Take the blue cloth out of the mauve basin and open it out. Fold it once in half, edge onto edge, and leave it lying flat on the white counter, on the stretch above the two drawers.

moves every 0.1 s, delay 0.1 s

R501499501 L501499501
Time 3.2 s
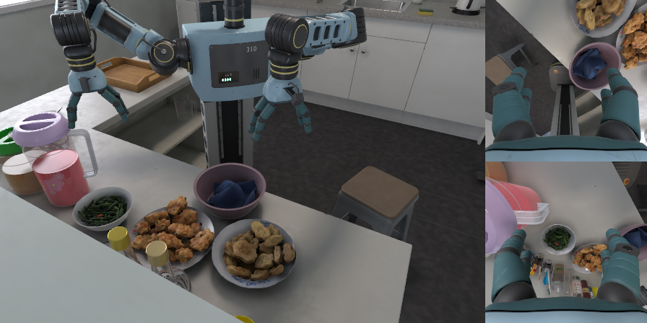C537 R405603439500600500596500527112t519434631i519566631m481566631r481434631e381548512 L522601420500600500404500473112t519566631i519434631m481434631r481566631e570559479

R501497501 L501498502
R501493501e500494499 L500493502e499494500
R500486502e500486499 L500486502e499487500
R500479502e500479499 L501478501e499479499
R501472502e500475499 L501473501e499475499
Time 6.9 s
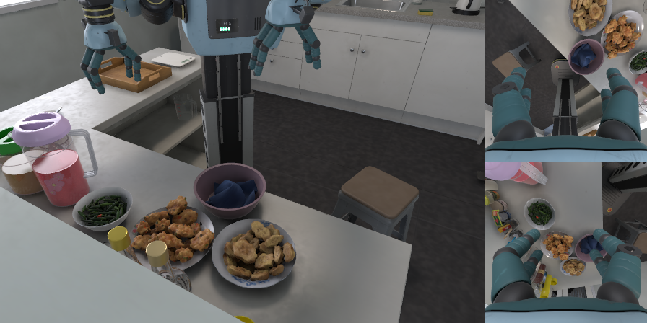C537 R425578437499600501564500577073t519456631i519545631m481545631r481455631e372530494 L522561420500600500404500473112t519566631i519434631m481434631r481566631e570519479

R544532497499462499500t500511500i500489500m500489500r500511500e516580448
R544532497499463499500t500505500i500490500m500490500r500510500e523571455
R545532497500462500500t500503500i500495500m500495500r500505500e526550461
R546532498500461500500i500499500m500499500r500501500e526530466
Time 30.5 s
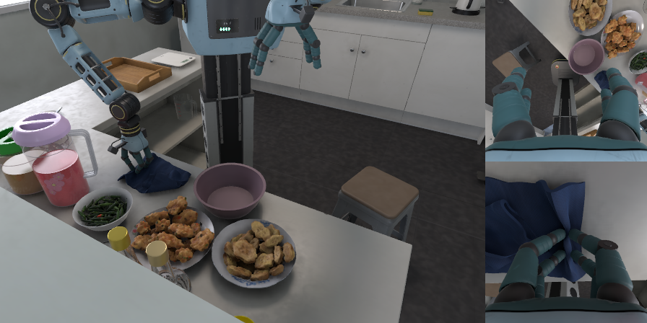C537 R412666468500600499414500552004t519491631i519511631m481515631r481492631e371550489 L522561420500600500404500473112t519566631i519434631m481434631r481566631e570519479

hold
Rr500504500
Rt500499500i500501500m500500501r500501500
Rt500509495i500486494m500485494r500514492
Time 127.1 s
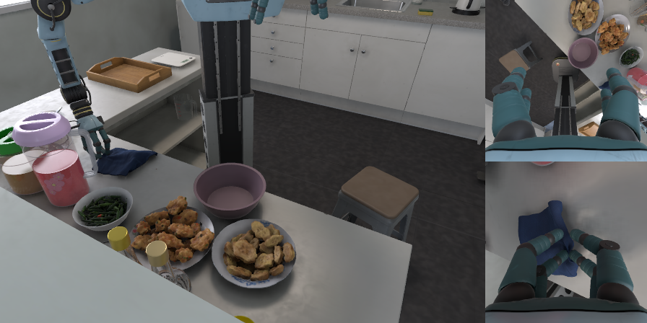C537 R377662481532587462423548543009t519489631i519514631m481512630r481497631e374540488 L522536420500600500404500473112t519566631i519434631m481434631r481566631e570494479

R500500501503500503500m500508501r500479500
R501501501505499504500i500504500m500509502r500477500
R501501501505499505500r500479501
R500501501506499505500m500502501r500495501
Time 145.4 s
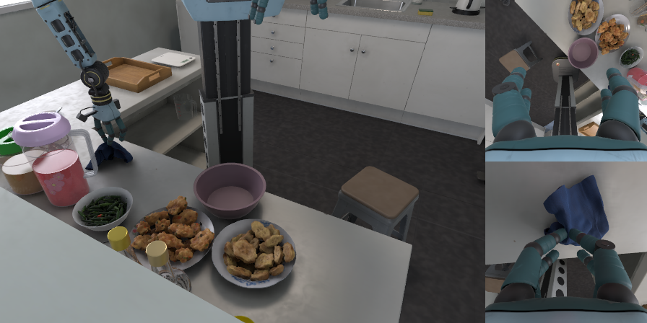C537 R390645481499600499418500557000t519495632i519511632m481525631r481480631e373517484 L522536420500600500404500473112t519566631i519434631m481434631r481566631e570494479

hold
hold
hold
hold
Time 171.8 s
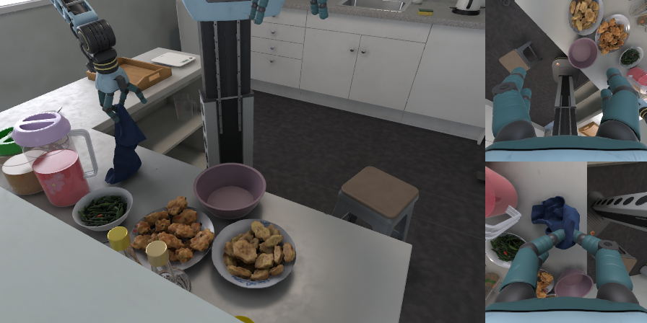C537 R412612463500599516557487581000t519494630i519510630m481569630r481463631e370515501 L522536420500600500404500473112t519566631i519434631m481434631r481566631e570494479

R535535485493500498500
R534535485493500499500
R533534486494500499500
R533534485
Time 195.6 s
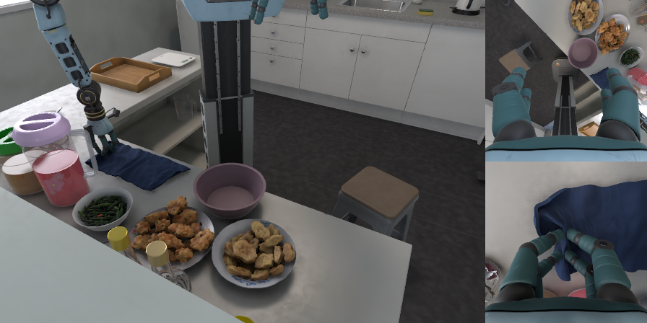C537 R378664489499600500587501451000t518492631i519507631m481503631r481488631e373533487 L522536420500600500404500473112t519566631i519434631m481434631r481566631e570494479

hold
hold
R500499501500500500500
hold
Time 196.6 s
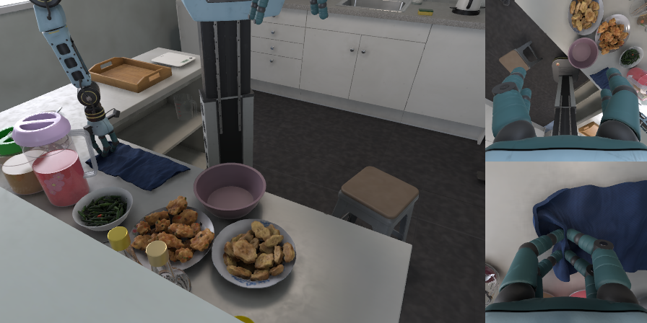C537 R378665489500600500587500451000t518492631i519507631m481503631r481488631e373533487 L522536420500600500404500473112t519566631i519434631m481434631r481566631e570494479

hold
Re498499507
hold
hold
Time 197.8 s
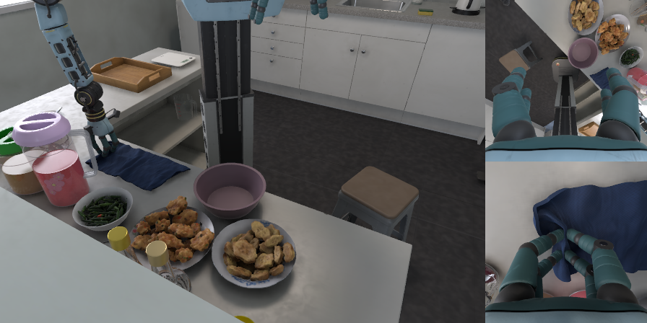C537 R378665489500600500587500451000t518492631i519507631m481503631r481488631e372533492 L522536420500600500404500473112t519566631i519434631m481434631r481566631e570494479

hold
Re497500516
R500500501498500498500t500526484i500463472m500467473r500536476
R499501502495500492500t500516491i500475484m500479485r500525486
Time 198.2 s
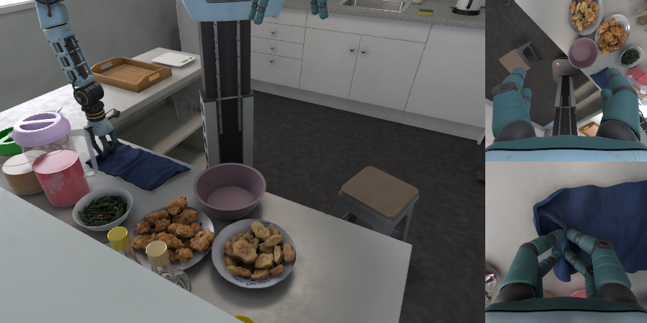C537 R378665489500600500587500451000t518492631i519507631m481503631r481488631e371534495 L522536420500600500404500473112t519566631i519434631m481434631r481566631e570494479

R498502502492500487500t500499498i500498496m500503497r500505497
R496503503491500486500t500489500i500512499m500517500r500492500
R494502505493500488500t500487500i500515500m500518500r500490501
R493500506t500487501i500515501m500518501r500488502e501504499
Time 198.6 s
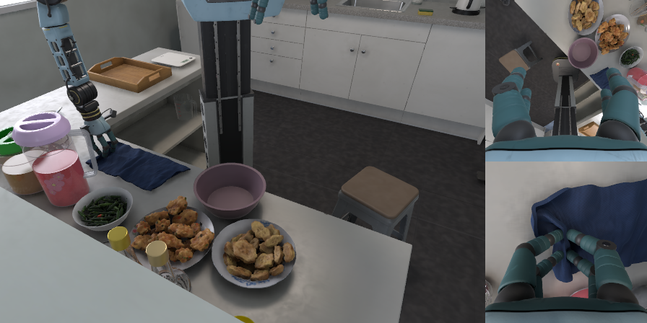C537 R377666489514599492586484451007t518487630i519511630m481510630r481487630e370535499 L522536420500600500404500473112t519566631i519434631m481434631r481566631e570494479

R492500507i500508501m500508501
R491500507t500493501i500502500m500502500
R490501507r500494501
R489501508t500501500i500494498m500494498r500503499
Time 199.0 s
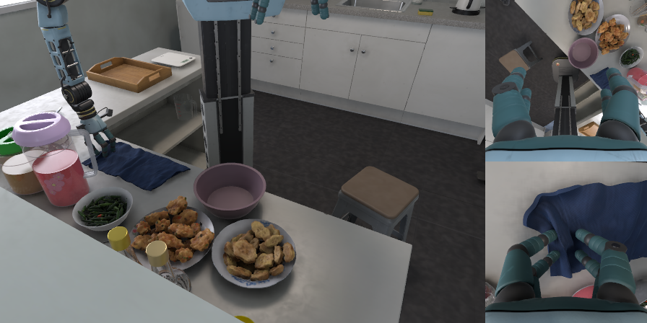C537 R374665491518598490585479452025t518480630i519521631m481522631r481482630e371535499 L522536420500600500404500473112t519566631i519434631m481434631r481566631e570494479

R490501508t500506499i500487496m500488496r500511497
R490501508t500512497i500480493m500480493r500519493
R491500507t500511497i500482493m500483493r500518493e501502497
R491499506t500506499i500492498m500492498r500509497
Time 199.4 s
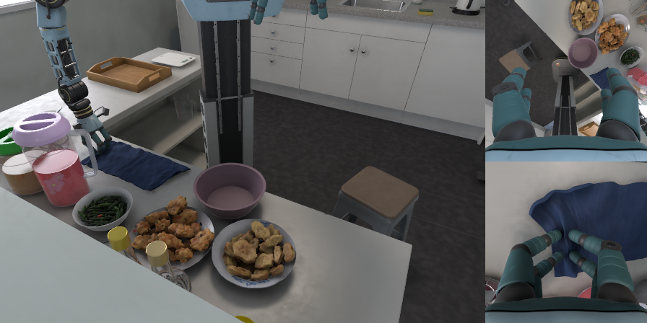C537 R370666493518598490585479452004t518488628i519508627m481509627r481493627e371536499 L521536420500600500404500473112t519566631i519434631m481434631r481566631e570494479

R492499506t500500501i500501501m500498500r500502500
Rt500498502i500503503m500501502r500500502
R498499503i500504503m500502502r500498502
Rt500498502i500504503m500503502r500498502
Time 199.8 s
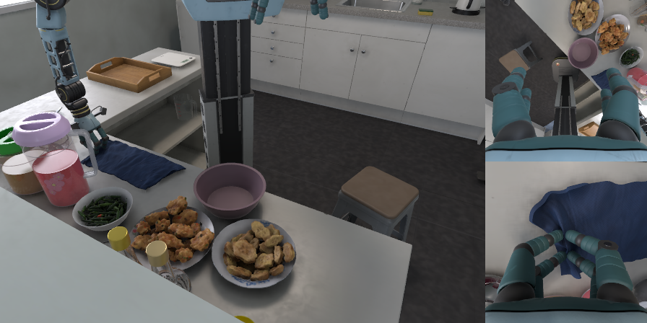C537 R368666495518598490585479452002t518489629i519507628m481510628r481493628e371537499 L522536420500600500404500473112t519566631i519434631m481434631r481566631e570494479

Ri500504502r500497502
Rm500502501
hold
Rm500501501e501500494
Rm500501501
Rr500499501e502500489
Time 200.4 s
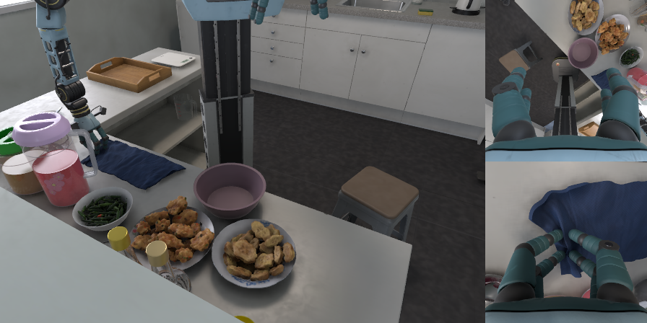C537 R368666495518598490585479452007t518488630i519512630m481512630r481491630e371536498 L522536420500600500404500473112t519566631i519434631m481434631r481566631e570494479

Ri500501501
Re502502490
hold
Re502502491
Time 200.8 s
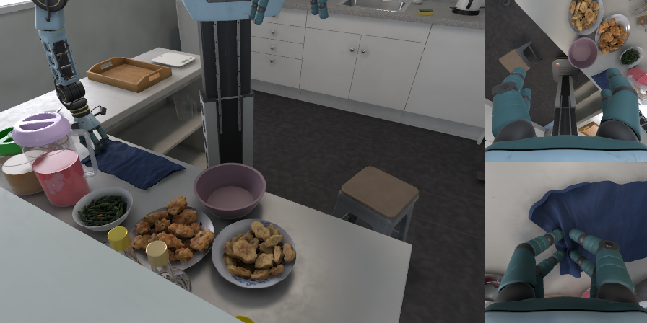C537 R368666495518598490585479452008t518488630i519512631m481513631r481490630e372537495 L522536420500600500404500473112t519566631i519434631m481434631r481566631e570494479

hold
R500499502t500496501i500503500m500503500r500496500
R499498503t500492501i500507500m500507501r500490501
R498497503t500489501i500510500m500509501r500487501
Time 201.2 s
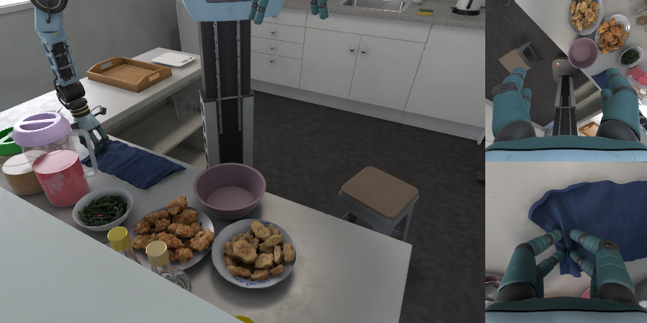C537 R368666495518598490585479452009t518488630i519513631m481513631r481490631e372537493 L522536420500600500404500473112t519566631i519434631m481434631r481566631e570494479

R498496503t500490500m500508500
R499494502t500492500r500491500
R500492501r500494500
R502487500t500499500r500498500
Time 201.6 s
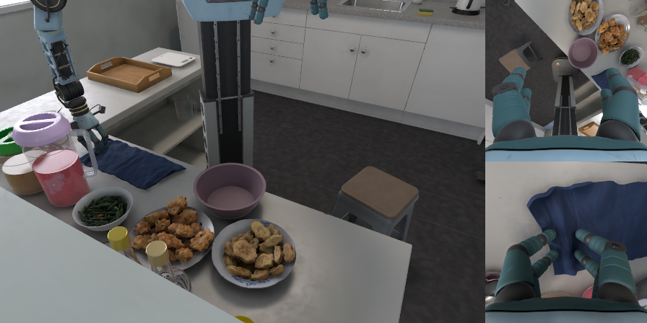C537 R367664495518598490585479452029t518477631i519522631m481522631r481478631e372536493 L522536420500600500404500473112t519566631i519434631m481434631r481566631e570494479

R505482499501500501500t500501500
R511478495504501502500t500502500r500501500
R520477491507502504500
R529479485510502505500
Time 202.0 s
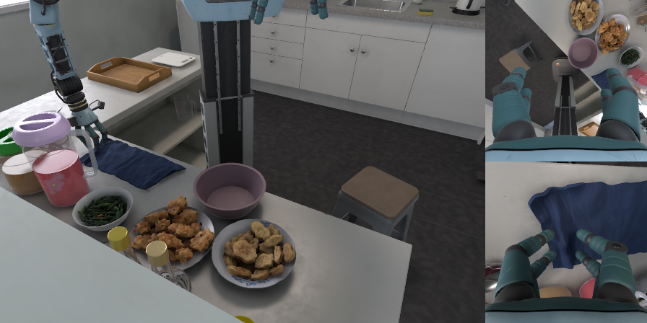C537 R368659494517598492585481451031t518476631i519523631m481523631r481476631e371530490 L522536420500600500404500473112t519566631i519434631m481434631r481566631e570494479

R536481482512502507500
R541486480511503507500
R543490480507503507500
R543497481501503506500
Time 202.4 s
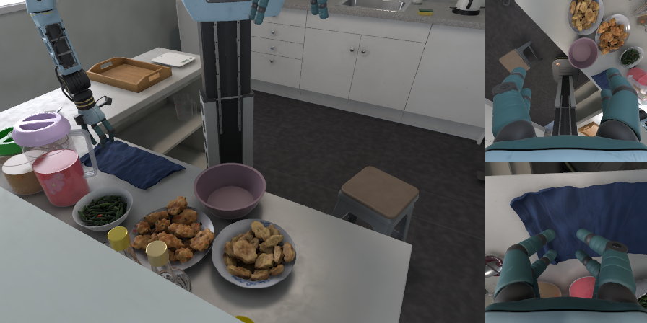C537 R379653488509599505585495447030t518477631i519523631m481523631r481476631e372521487 L522536420500600500404500473112t519566631i519434631m481434631r481566631e570494479

R541502482497503505500
R540506481495504504500
R537506481494504504500
R525504487
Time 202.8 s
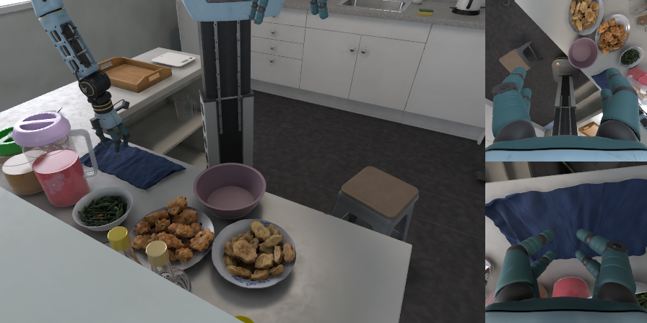C537 R393653481502600504583500444030t518477631i519523631m481523631r481476631e372524487 L522536420500600500404500473112t519566631i519434631m481434631r481566631e570494479

R513502494
hold
hold
hold
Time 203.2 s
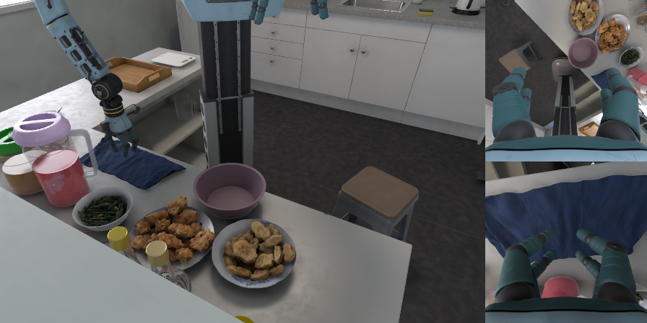C537 R399654477500600500581500442030t518477631i519523631m481523631r481476631e372528487 L522536420500600500404500473112t519566631i519434631m481434631r481566631e570494479

hold
R500501502i500499500m500499500r500502500
R499509503500498500500t500503500i500495499m500495499r500506499
R498519505500495500500t500511497i500483494m500483495r500518494
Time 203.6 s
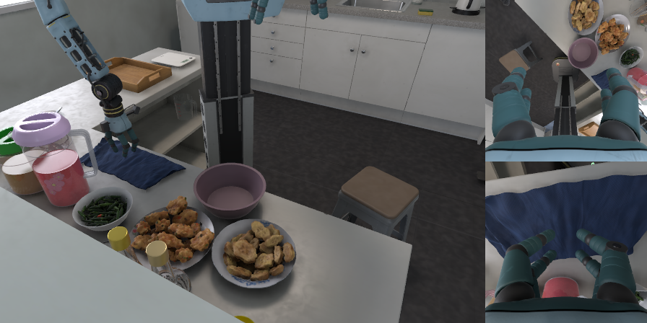C537 R399654477500600500581500442030t518477631i519523631m481523631r481477631e372528487 L522536420500600500404500473112t519566631i519434631m481434631r481566631e570494479

R498524506500494500500t500504499i500493498m500493498r500507498
R498524506t500511496i500483494m500483494r500517494
R499521505499497500500t500495502i500508503m500508503r500492503
R500517503
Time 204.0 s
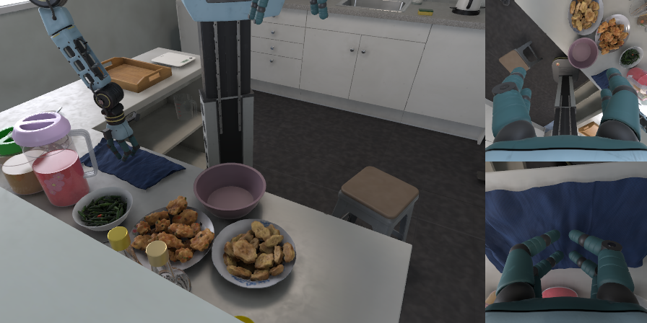C537 R398663479501600500585500447007t518486628i519509627m481510627r481491627e373535488 L522536420500600500404500473112t519566631i519434631m481434631r481566631e570494479

R501511502
hold
R500501502500500501500
Rr500497500
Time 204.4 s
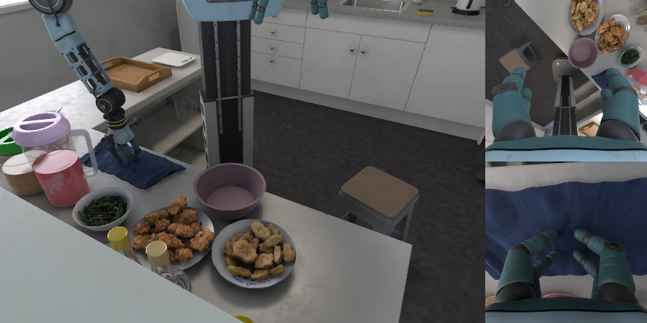C537 R398666479500600500585500448023t518480631i519519631m481519631r481482631e374539488 L522536420500600500404500473112t519566631i519434631m481434631r481566631e570494479

R500501501
Rr500496500
Rm500502500
Rt500504500i500496500m500496500r500503500
hold
Rt500504500
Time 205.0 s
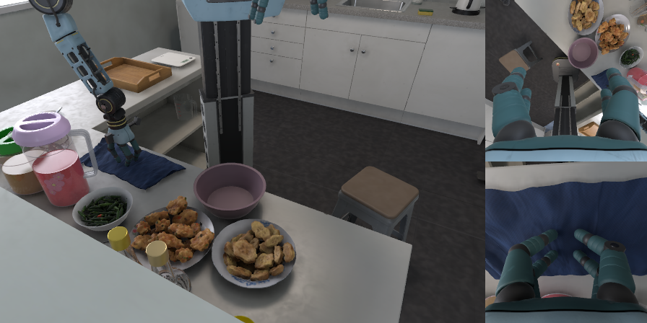C537 R398666479500600500585500448023t518481631i519519631m481519631r481479631e374539488 L522536420500600500404500473112t519566631i519434631m481434631r481566631e570494479

Rt500504500i500496500m500496500r500504500
Rt500504500i500496500m500496500r500504500
Rt500504500i500496500m500496500
Rt500504500i500496500m500496500r500504500
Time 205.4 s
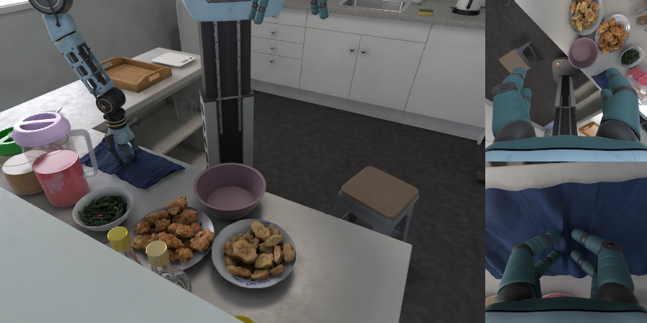C537 R398666479500600500585500448013t518486631i519515631m481515631r481484631e374539488 L522536420500600500404500473112t519566631i519434631m481434631r481566631e570494479

Rt500504500i500496500m500496500r500504500
Rt500504500i500496500m500496500
Rt500504500i500496500m500501500r500504500
Rt500504500i500496500r500504500
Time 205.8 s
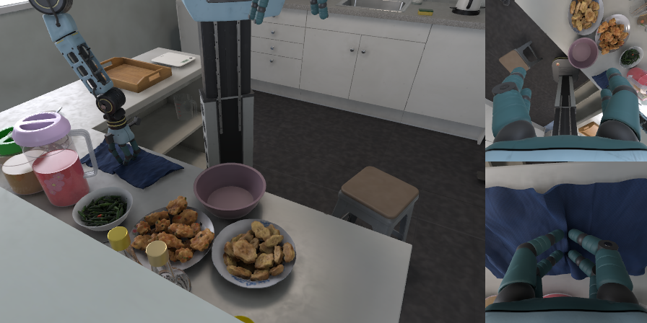C537 R398666479500600500585500448004t518490631i519511631m481511631r481488631e374539488 L522536420500600500404500473112t519566631i519434631m481434631r481566631e570494479

Rt500504501i500496501
Rt500504500i500501500r500504500
Rt500499500r500504501
Rt500499499
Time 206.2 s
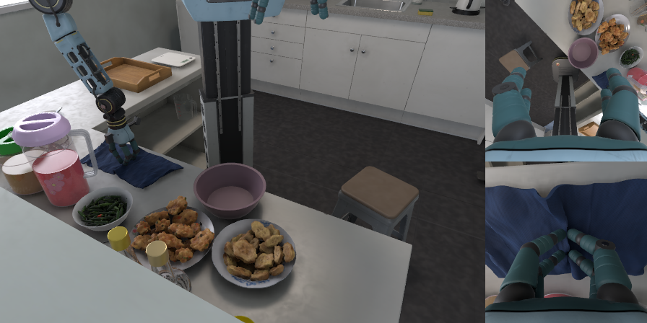C537 R398666479500600500585500448000t518493632i519510632m481512631r481491631e374539488 L522536420500600500404500473112t519566631i519434631m481434631r481566631e570494479

Rr500504501
R501501501r500505500
Rr500505500
Rt500504499i500493498m500493498r500507497
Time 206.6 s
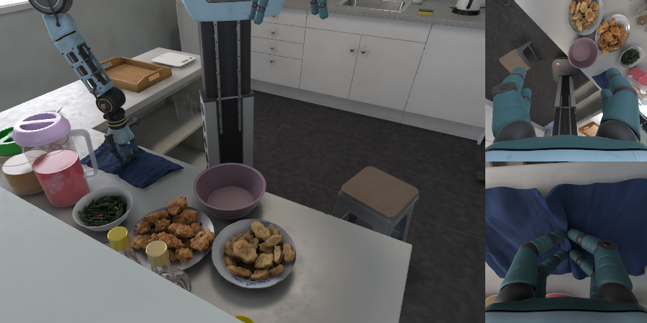C537 R398666479500600500585500448002t518492631i519510631m481513631r481496631e374539488 L522536420500600500404500473112t519566631i519434631m481434631r481566631e570494479

Rt500514493i500479489m500478489r500520487
Rt500522487i500467478m500466479r500531476
Rt500525484i500464474m500464475r500533472
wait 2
R501496501t500523485i500466475m500467477r500530475
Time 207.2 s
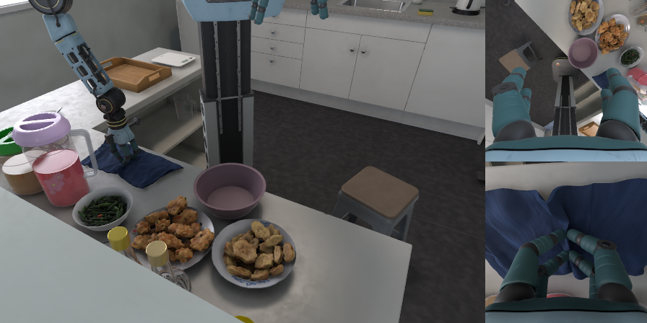C537 R398666479500600500585500448000t518493630i519509630m481510630r481500629e374539488 L522536420500600500404500473112t519566631i519434631m481434631r481566631e570494479

R501491501t500513492i500477486m500478487r500517487
R501488501t500496499i500499498m500499498r500494499
R501488501t500487501i500512501m500511501r500480502
R501491501t500485501i500514501m500512502r500481502
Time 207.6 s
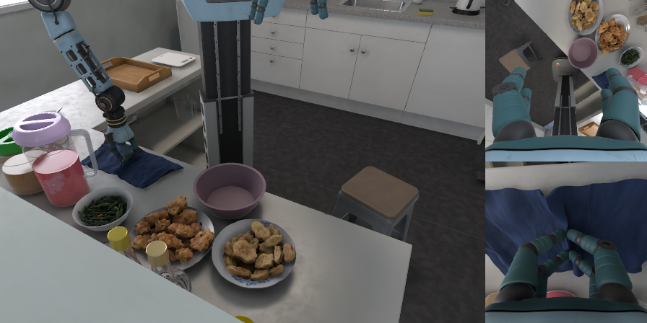C537 R398664479500600500585500448000t518492630i519508630m481509629r481498629e373537488 L522536420500600500404500473112t519566631i519434631m481434631r481566631e570494479

R502494501i500514502m500511502
Rt500495501i500507501
Ri500502500
R501499501t500501500
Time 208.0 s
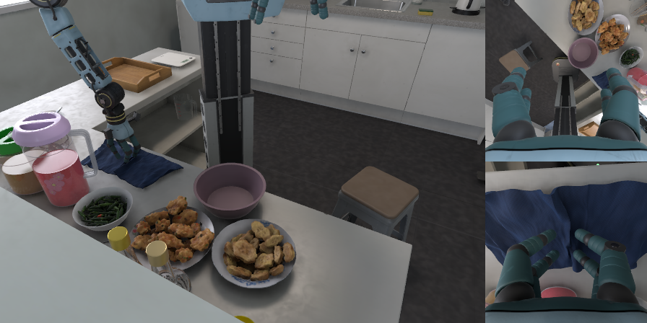C537 R399662479500600500585500448027t518478631i519521631m481520631r481480631e373535488 L522536420500600500404500473112t519566631i519434631m481434631r481566631e570494479

hold
R501499501
R501499501
hold
R501499501
hold
R501500501
R501504501
R501509501
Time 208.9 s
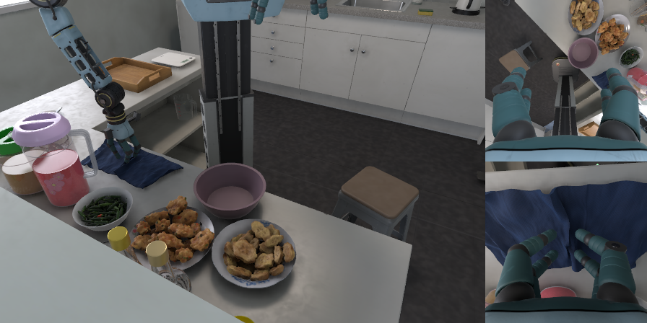C537 R399662479500600500585500448026t518479631i519521631m481521631r481479631e373535488 L522536420500600500404500473112t519566631i519434631m481434631r481566631e570494479

R501512501
R500512501
R500508501
hold
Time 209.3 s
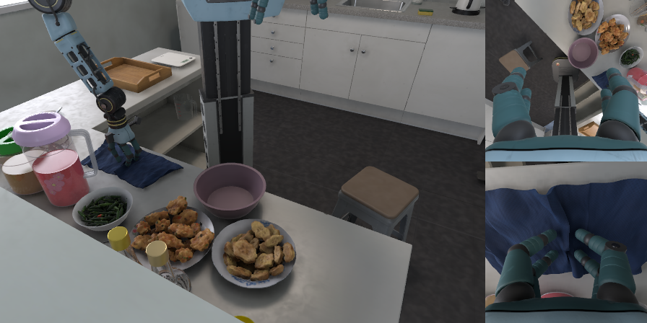C537 R399666479500600500585500448026t518479631i519521631m481521631r481479631e374539488 L522536420500600500404500473112t519566631i519434631m481434631r481566631e570494479

hold
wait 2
Rt500504500i500496500m500495500r500505500
hold
Rt500504500i500496500
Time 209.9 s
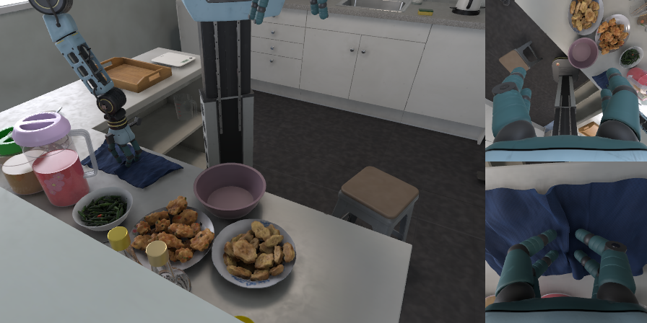C537 R399666479500600500585500448025t518480631i519521631m481520631r481480631e374539488 L522536420500600500404500473112t519566631i519434631m481434631r481566631e570494479

Rt500504500i500496500m500495500r500505500
Rt500504500i500496500m500495500r500505500
Rt500504500i500496500
Rt500504500i500496500m500495500r500505500
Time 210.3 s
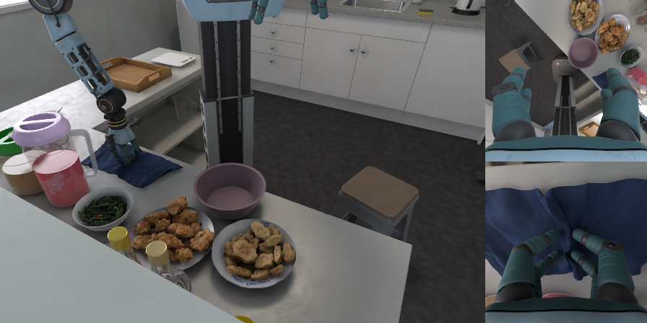C537 R399666479500600500585500448015t518485631i519516631m481515631r481485631e374539488 L522536420500600500404500473112t519566631i519434631m481434631r481566631e570494479

Rt500504500i500496500m500495500r500505500
Rt500504500i500496500r500505500
Rt500504500i500496500m500495500r500505500
Rt500505500i500496500m500495500r500505500
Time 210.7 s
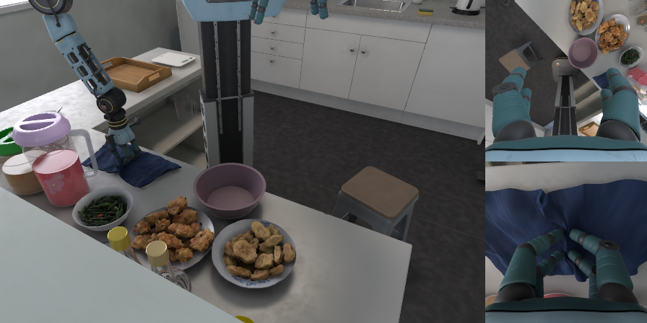C537 R399666479500600500585500448007t518489631i519512631m481510631r481490631e374539488 L522536420500600500404500473112t519566631i519434631m481434631r481566631e570494479

Rt500505500i500496500m500495500r500505500
R501501502t500505500i500498500m500494500r500506500
Rt500505500i500500499r500502500
Rt500506500m500498499
